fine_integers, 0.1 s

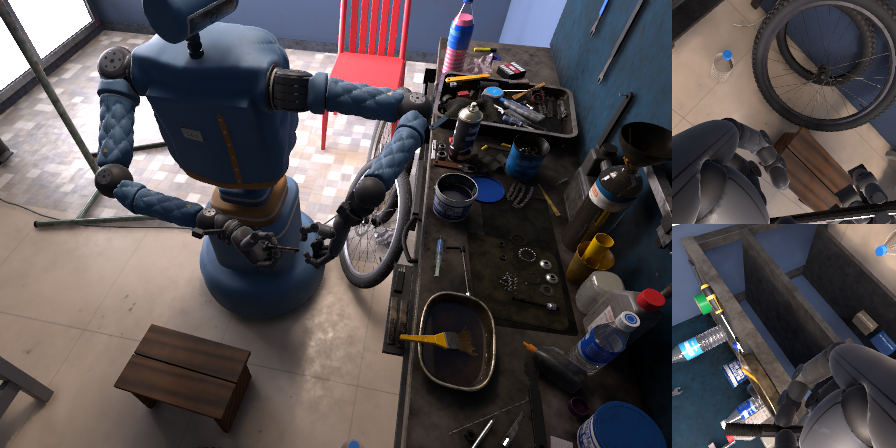R 502 311 87, 2 85 53, 46 46 -76, 0, tips 17 36 108, 24 52 109, 6 45 63, -14 43 56. L 460 355 50, 6 -94 -35, -48 -33 82, 12, tips 17 -27 107, 26 -66 109, 6 -44 74, -13 -40 67. Camera 1057 563 876, -63 -13 -76, -20 98 0
50232,31143,8720,-9996,-2204,-4466,0,1720,3604,10761,2438,5201,10868,560,4496,6336,-1358,4308,5641,46018,35496,5044,18926,-4405,3851,1156,1742,-2675,10749,2569,-6585,10859,560,-4376,7446,-1310,-4030,6713

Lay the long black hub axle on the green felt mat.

50194,31161,8744,-9999,-2218,-4463,0,2316,5196,10067,2341,3334,9070,560,4505,6338,-1349,4314,5643,46198,34273,4574,18925,-4400,3921,1158,1737,-2645,10673,2561,-6600,10864,560,-4373,7523,-1312,-4030,6725
